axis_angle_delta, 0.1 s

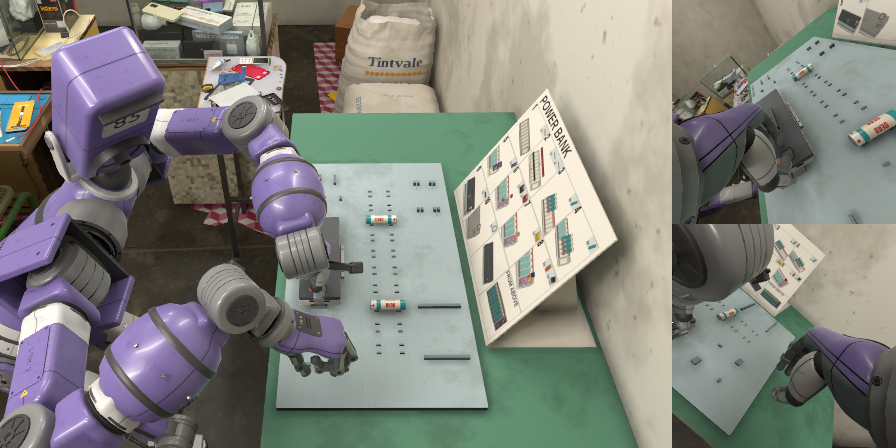R 476 -318 124, 1 0 -100, 98 17 1, 26, tips 15 27 124, 24 67 125, 6 67 126, -10 40 66. L 469 -88 39, 2 -1 -100, -1 -100 0, 9, tips 18 -30 107, 18 -64 108, 6 -43 73, -10 -40 65. Base. Camera 509 -857 911, -1 73 -68, 100 0 -1

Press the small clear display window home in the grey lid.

right position: 0.0 0.0 0.0; gripper: 2.6; thumb: 0.0 0.0 0.0; index: 0.0 -0.1 0.0; middle: 0.0 -0.1 0.0; ring: 0.0 0.0 0.0
left position: 0.0 0.0 0.8; gripper: 0.3; thumb: 0.0 -0.4 0.0; index: 0.0 0.5 0.0; middle: 0.0 0.0 0.2; ring: 0.0 0.0 0.1
base: 0.0 0.0 0.0
